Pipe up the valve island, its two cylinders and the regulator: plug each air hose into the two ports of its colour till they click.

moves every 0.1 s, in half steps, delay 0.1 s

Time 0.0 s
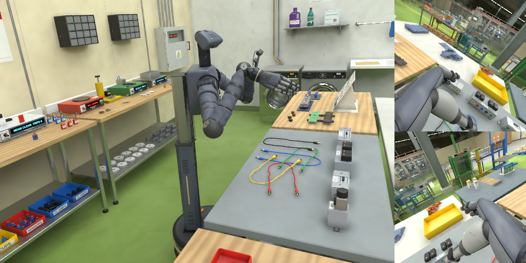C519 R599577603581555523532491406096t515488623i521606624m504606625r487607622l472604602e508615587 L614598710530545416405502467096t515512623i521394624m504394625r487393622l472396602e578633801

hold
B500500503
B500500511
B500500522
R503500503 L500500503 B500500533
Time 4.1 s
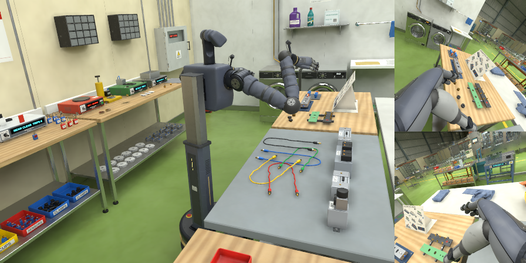C519 R663577736535554576593491464096t515488623i521606624m504606625r487607622l472604602e618615657 L591598816584545469464502407096t515512623i521394624m504394625r487393622l472396602e499633848

Rm501500500r500472499l501485506
Ri502500500m502500500r501440477l505454502
Rr502442452l507437477
Rr505467448l506453454
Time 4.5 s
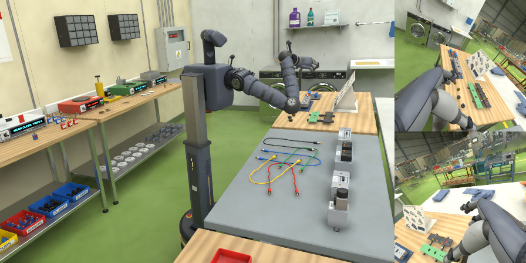C519 R663577737535554576593491464096t515488623i523605624m505606625r485558611l473571608e618615657 L591598817584545469464502407096t515512623i521394624m504394625r487393622l472396602e499633848

Rr503492468l504481457
Rr500499492l500499479
Rr500500498l501500496
R504504496t500506501i501490501m500493500r499500498l501501498
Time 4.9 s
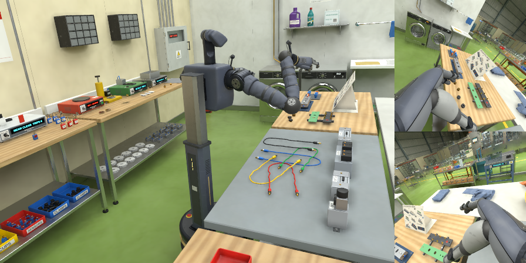C519 R663577737535555576593491464096t515488623i523606624m506606625r491540569l478538562e618615657 L591598817584545469464502407096t515512623i521394624m504394625r487393622l472396602e499633848

R519512485t500512501i501485501m500488500
R534526471497500503500t500512501i500486500m500488500r500500498
R546544452491504505500t500513500i500489500m500488500
R547556437483506508500t500512500i500488500m500488500
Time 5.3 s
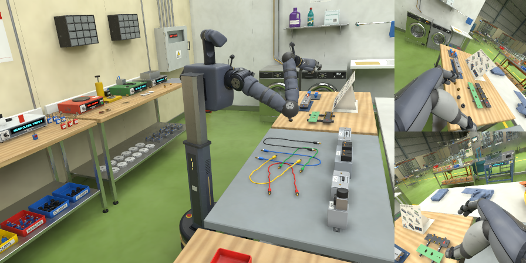C519 R668581732534556575593492464077t515500624i524590625m506594625r490540566l479539560e616619657 L591598817584545468464502407096t515512623i521394624m504394625r487393622l472396602e499633848

R543560429476508509500t500513500i500487500m500488500
R536562431469510510500t500513500i500488500m501488500
R531564430464512511500t500511500i500493500m501488500
R525564430461514511500t500510500i500495500m500489500e480490472
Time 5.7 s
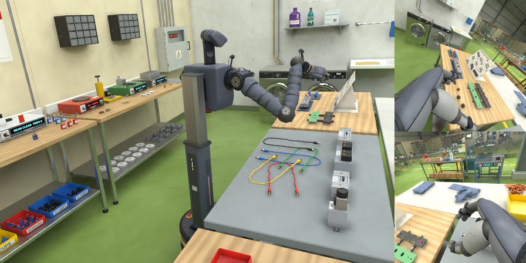C519 R677595717534572561591491460046t515515624i524575625m506579625r490540566l479539560e610626655 L591598817584545468464502407096t515512623i521394624m504394625r487393622l472396602e499633848

R518566431459516511500t500502500i500496500m500495500
R512568431456516511500t500502500m500497500
R507568431454516510500t500502500m500498500
R501568431457514507500t501513498i499494499m500493498r500500498l500500498
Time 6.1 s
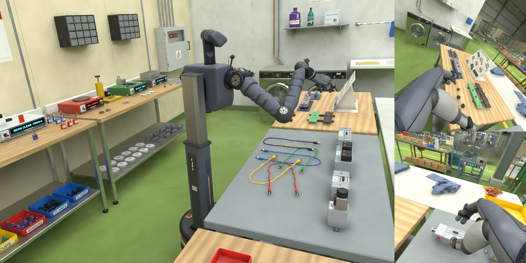C519 R681611700532589531587485453035t515521624i524570625m507571625r490540566l479539560e605624650 L591598817584545468464502407096t515512623i521394624m504394625r487393622l472396602e499633848

R495570431463514507500t500502500i500499500m500499500r499500500l500500499
R490568427466514507500i500501500m500502500r500500501e457510474
R483566426472514505500r500500501l500500501e449514474
R477566426479512504500e438522478
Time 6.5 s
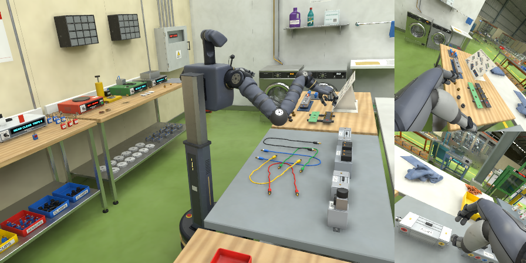C519 R679626683528596503583477450029t515525624i524569625m506570625r490540566l479539559e597626645 L591598817584545468464502407096t515512623i521394624m504394625r487393622l472396602e499633848

R471564425483510502500
R466560425487510504500
R457560428491510503500
R450560429496508501500e405526492
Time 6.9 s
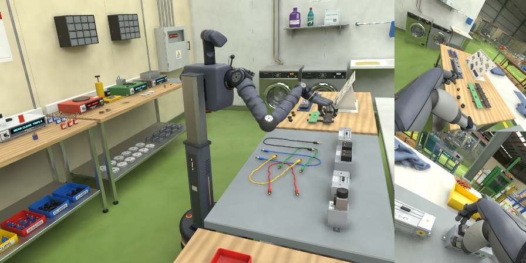C519 R672639666526596490580473446032t515523624i524570625m506571625r490540566l478539560e582632641 L591598817584545468464502407096t515512623i521394624m504394625r487393622l472396602e499634848

R444558432500508500500e398520494
R439558437503508500500e398516499
R433558445503508500500e395514508
R427556454503506500500e395510513
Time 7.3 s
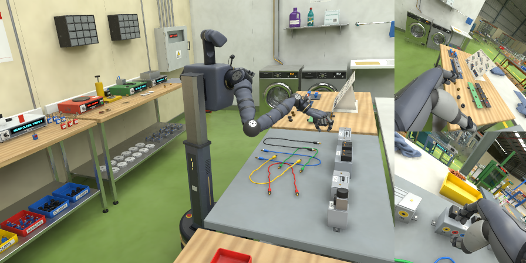C519 R660652652525596488577473442032t515523624i524570625m506571625r490540566l478539560e561637640 L591598817584545468464502407096t515512623i521394624m504394625r487393622l472396602e499634848

R421556462504506502500e395506519
R418558470501508501500e397504528
R416558480500508500500
R415560489499508501500
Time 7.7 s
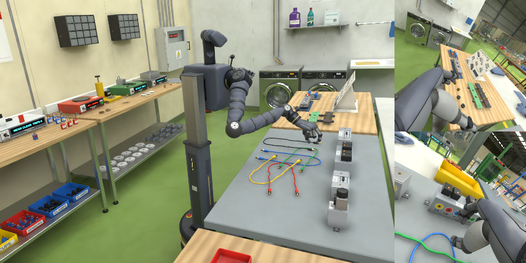C519 R642665644524597489574475437032t515523624i524570625m506571625r490540566l479539560e538638645 L591598817584545469464502407096t515512623i521394624m504394625r487393622l472396602e499633848

R415562500494510503500
R423558509491510503500
R443548515493506501500e445502546
R465532516494502500500e468494522
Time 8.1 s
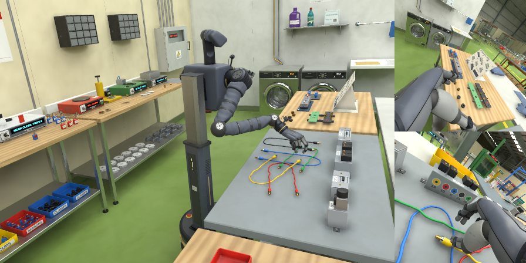C519 R625677645521596483570473434032t515523624i524570625m506571625r490540566l478539560e518640657 L591598817584545469464502407096t515512623i521394624m504394625r487393622l472396602e499633848

R484516507e490494507
hold
hold
hold
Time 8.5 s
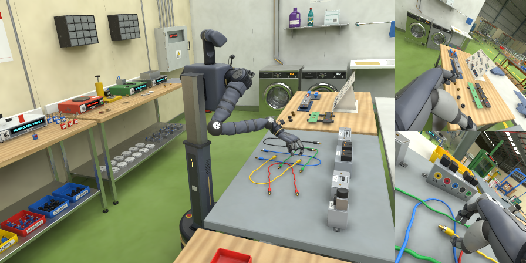C519 R622681646522596481569471434032t515523624i524570625m506571625r490540566l479539560e514639660 L591598817584545469464502407096t515512623i521394624m504394625r487393622l472396602e499633848

R515504489501502504500t500504500i500496500m500495500
R528508477503502506500
R535508470504502507500i500499500m500499500
R535510470507502510500t501512497i499495499m500496498r500501498l500500499
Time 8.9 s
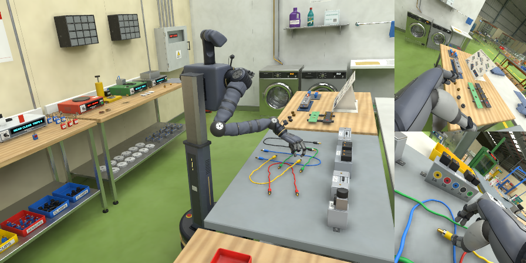C519 R626682643519597482570474433025t515527624i524567625m506567625r490540566l479539560e518640657 L591598817584545469464502407096t515512623i521394624m504394625r487393622l472396602e499633848

R525514485509502516500t500505499i500498500m500497500r500500499
R508516500511504520500t501512496i499493498m500493498r500500498l501500498e543496470
R491518514512506522500t499494501i501502500m500501501r500500501l501500501e528496480
R479518522511504520500
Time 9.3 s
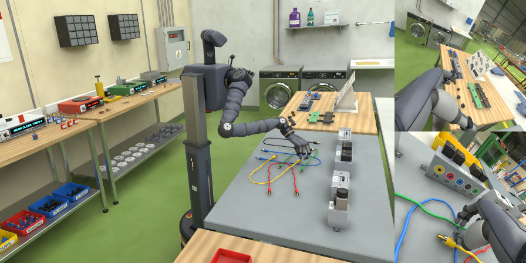C519 R629685641506599489570488430011t516536622i523562624m506562624r490540565l479539558e528640651 L591598817584545469464502407096t515512623i521394624m504394625r487393622l472396602e499633848

R481520521509502516500i501504501
R490520512507502510500t500497501i500501501
R496518504503502506500
R499514501
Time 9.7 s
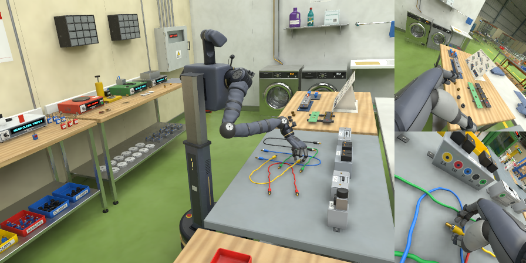C519 R625689645496600495569500428023t515528624i524566625m506565625r490540566l479539560e530640650 L591598817584545469464502407096t515512623i521394624m504394625r487393622l472396602e499633848

R497508497
R495502494
hold
R497504497
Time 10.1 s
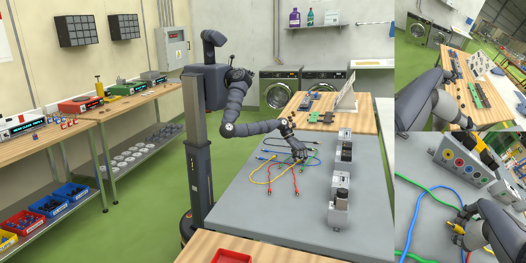C519 R625691644495600495569500428022t515528624i524565625m506565625r490540566l479539560e530640650 L591598817584545469464502407096t515512623i521394624m504394625r487393622l472396602e499633848

hold
Ri500501500
hold
hold
hold
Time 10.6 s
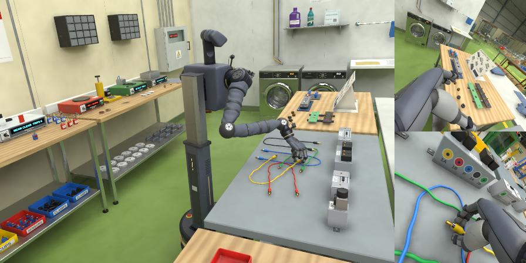C519 R625691644496600495569499428022t515528624i524565625m506565625r490540566l479539560e530640650 L591598817584545469464502407096t515512623i521394624m504394625r487393622l472396602e499633848

Rt500504500i500496500m500496500
hold
Rt500504500m500495500
Rt500504500i500495500m500495500
Rt500504500m500495500
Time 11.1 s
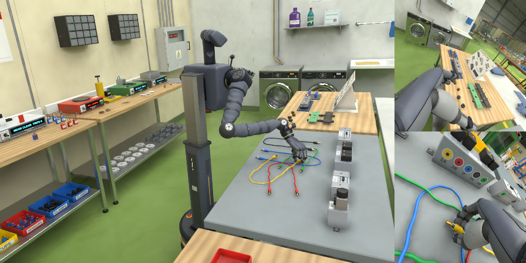C519 R625691644496600495569499428015t515531624i524563625m506562625r490540566l479539560e530640650 L591598817584545469464502407096t515512623i521394624m504394625r487393622l472396602e499633848

Rt500499500i500495500m500501500
R500504500501500501500t500505499i499498499m500497499
Rt501516495i498493497m499492496r500500498l500500498
R499504501t503526490i498489496m499487494r500500497
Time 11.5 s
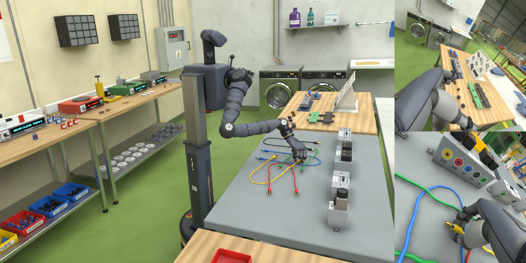C519 R625691644496600495569500428014t515531625i524560626m507560626r490540566l479539560e530640650 L591598817584545469464502407096t515512623i521394624m504394625r487393622l472396602e499633848

Rt504529488i498488496m499487494l501500497
Ri498487495m499487494r500500497
Rr500500497l501500497
R500490497r500500497
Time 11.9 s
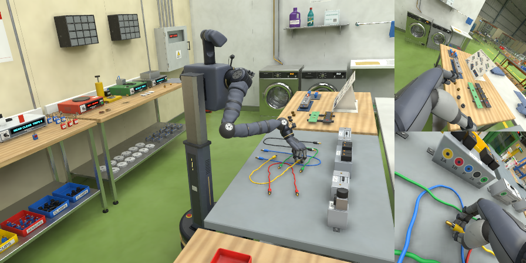C519 R625691644495600495569500428010t515534624i523559625m506559625r490540563l479539557e530640650 L591598817584545469464502407096t515512623i521394624m504394625r487393622l472396602e499633848

R503470494r500500497l500500498
R513442488500502500500r500500497l500500498
R526418481499506499500e534482469
R540410479497514494500r500501498l500501498e553490469
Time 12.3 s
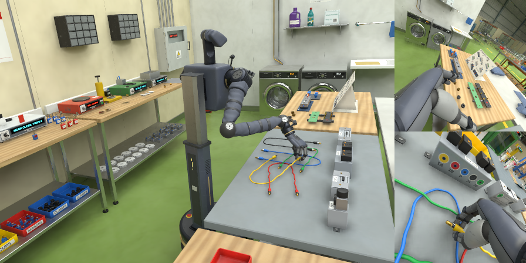C519 R626684642495600496569500427010t515534624i523559625m506559625r490540559l479539554e531639648 L591598817584545469464502407096t515512623i521394624m504394625r487393622l472396602e499633848

R556416481496526490500e577508480
R563428491496538484500e592522496
R559444505496548481500r499501499l500501499e594526510
R542460518498550480500e586528521
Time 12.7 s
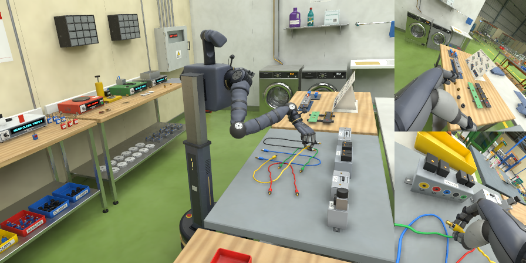C519 R637666639502600494554494416010t515534624i523559625m506559625r491541558l479540552e546640644 L591598817584545469464502407096t515512623i521394624m504394625r487393622l472396602e499634848

R526474528498550480500e568530529
R513486532499546482500t503527489r500501499l500501499e553530533
R505496528501538483500e537526531
R504502521502534485500e526544558
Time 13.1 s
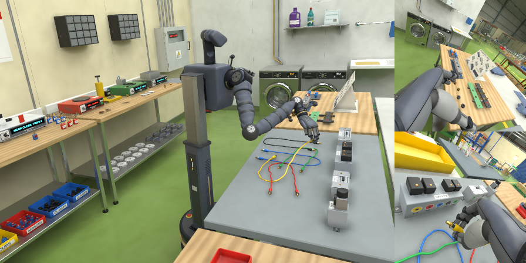C519 R644660644513599490518488403010t515534624i523559625m506559625r490542557l478541551e561646649 L591598817584545469464502407096t515512623i521394624m504394625r487393622l472396602e499633848

R505508520505534485500e529574613
R511518523505540482500e535572634
R519530523506546480500e538552626
R529544517506548478500e541534620
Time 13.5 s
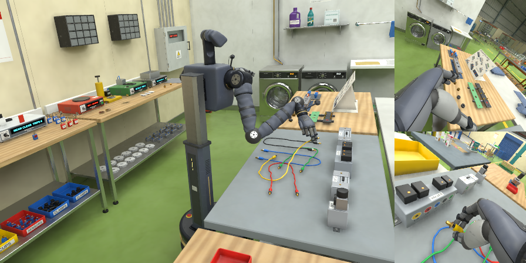C519 R646662648523597488489490401010t514534624i523559625m506559625r490542556l478542551e568659670 L591598817584545469464502407096t515512623i521394624m504394625r487393622l472396602e499633848

R532554508508544479500e536524612
R525554504508530485500e523512583
R517544501503516492500
R507522499
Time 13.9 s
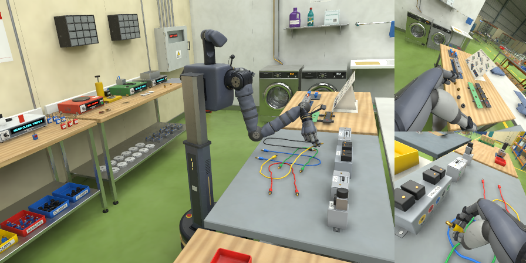C519 R652672651532593485459499409010t514534624i523559625m506559625r490542556l478542551e575664692 L591598817584545469464502407096t515512623i521394624m504394625r487393622l472396602e499633848

R501504499500502497500
hold
hold
hold
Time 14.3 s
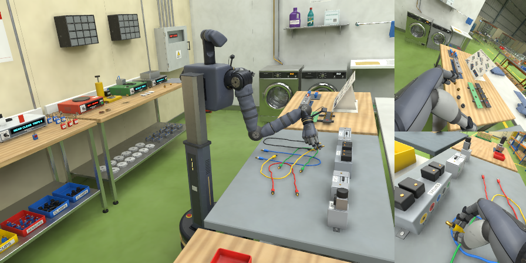C519 R653675650534593484457500410010t514534624i523559625m506559625r490542556l478542551e576664694 L591598817584545469464502407096t515512623i521394624m504394625r487393622l472396602e499633848

hold
R499500499
hold
hold
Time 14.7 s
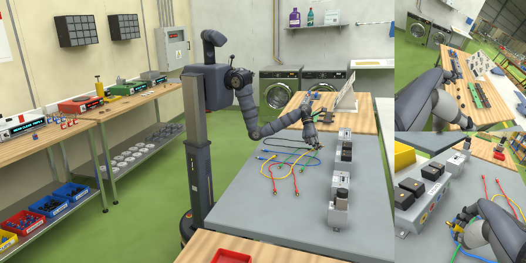C519 R653675650534593484457500410010t514534624i523559625m506559625r490542556l478542551e575664694 L591598817584545469464502407096t515512623i521394624m504394625r487393622l472396602e499633848

hold
hold
hold
hold
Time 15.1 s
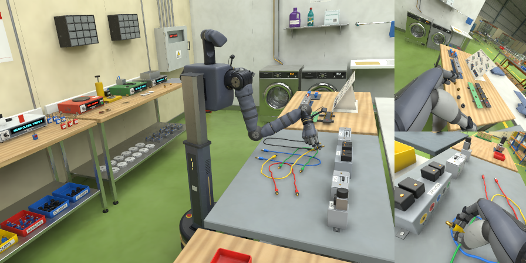C519 R653675650534593484457500410010t514534624i523559625m506559625r490542556l478542551e575664694 L591598817584545469464502407096t515512623i521394624m504394625r487393622l472396602e499633848

hold
hold
hold
hold
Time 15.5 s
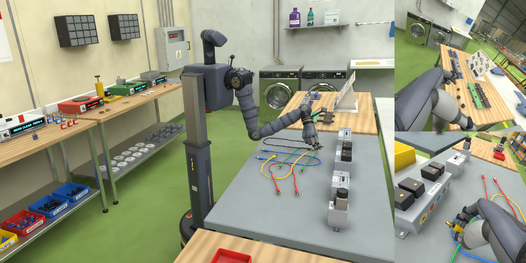C519 R653675650534593484457500410010t514534624i523559625m506559625r490542556l478542551e575664694 L591598817584545469464502407096t515512623i521394624m504394625r487393622l472396602e499633848

hold
hold
hold
hold
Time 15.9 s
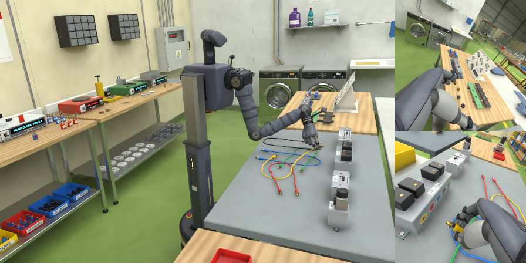C519 R653675650534593484457500410010t514534624i523559625m506559625r490542556l478542551e575664694 L591598817584545469464502407096t515512623i521394624m504394625r487393622l472396602e499633848

hold
hold
hold
hold
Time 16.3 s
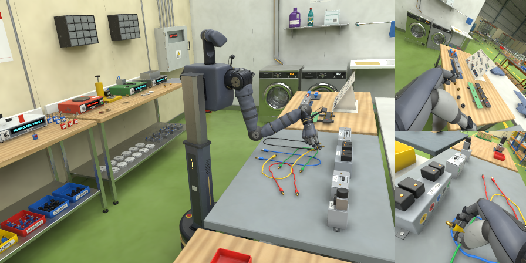C519 R653675650534593484457500410010t514534624i523559625m506559625r490542556l478542551e575664694 L591598817584545469464502407096t515512623i521394624m504394625r487393622l472396602e499633848

hold
hold
R512508495505500512500
R524516488509502522500e555486503
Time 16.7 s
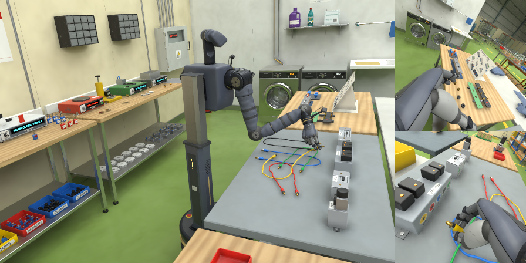C519 R653675650534593484457500410010t514534624i523559625m506559625r490542556l478542551e575664694 L591598817584545469464502407096t515512623i521394624m504394625r487393622l472396602e499633848

R532518484513502526500e570480514
R530516485513502529500e573476517
R526510487513502529500e575470512
R524506488513502529500e573466511
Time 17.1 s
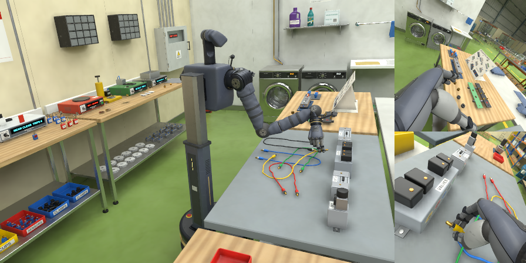C519 R658679648516598492456500410010t514534624i523559625m506559625r490542556l478542551e589660696 L591598817584545469464502407096t515512623i521394624m504394625r487393622l472396602e499633848

R526504487512500524500e566464509
R524502488509500519500e555466509
R516502493e532480505
hold
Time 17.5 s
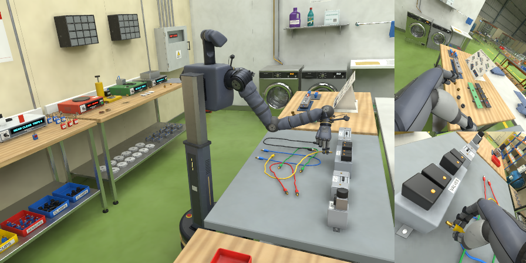C519 R663680645498600501455500411010t514534624i523559625m506559625r490542556l478542551e603653698 L591598817584545469464502407096t515512623i521394624m504394625r487393622l472396602e499633848

hold
hold
R500498500500500500500
hold
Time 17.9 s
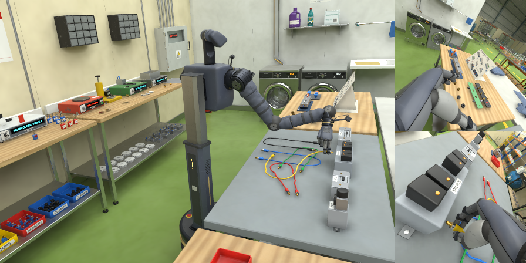C519 R664680645497600502455500411010t514534624i523559625m506559625r490542556l478542551e604652698 L591598817584545469464502407096t515512623i521394624m504394625r487393622l472396602e499633848

R500500500
hold
hold
hold
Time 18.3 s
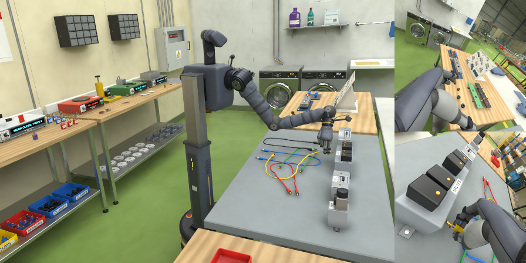C519 R664680645497600502455500411010t514534624i523559625m506559625r490542556l478542551e604652698 L591598817584545469464502407096t515512623i521394624m504394625r487393622l472396602e499634848

hold
hold
hold
hold
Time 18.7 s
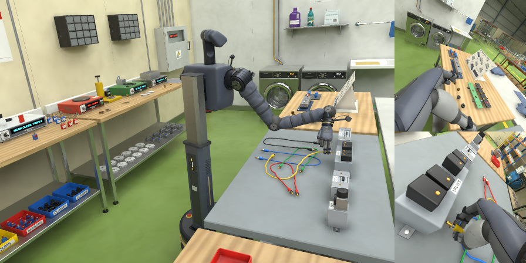C519 R664680645497600502455500411010t514534624i523559625m506559625r490542556l478542551e604652698 L591598817584545469464502407096t515512623i521394624m504394625r487393622l472396602e499634848

hold
hold
hold
hold
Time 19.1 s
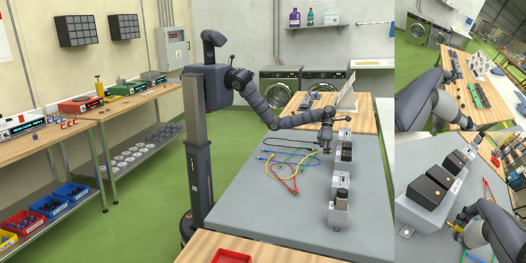C519 R664680645497600502455500411010t514534624i523559625m506559625r490542556l478542551e604652698 L591598817584545469464502407096t515512623i521394624m504394625r487393622l472396602e499634848

hold
hold
hold
R507500496
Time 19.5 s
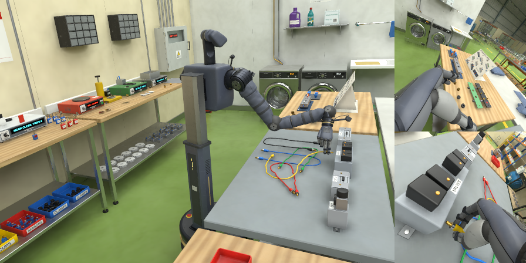C519 R664680645497600502455500411010t514534624i523559625m506559625r490542556l478542551e604652698 L591598817584545469464502407096t515512623i521394624m504394625r487393622l472396602e499634848

R516500493e518486505
R519500491e524482508
R517500492e522484506
R517500495e520486501
